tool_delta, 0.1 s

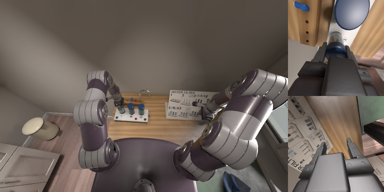R 389 658 287, 0 100 0, -28 0 -96, 68. L -215 793 466, 0 100 0, 3 0 -100, 58. Base. Camera 938, 0 81 59, 100 0 0

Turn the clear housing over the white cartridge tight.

R500500500 L500499501501499555492 B500500500
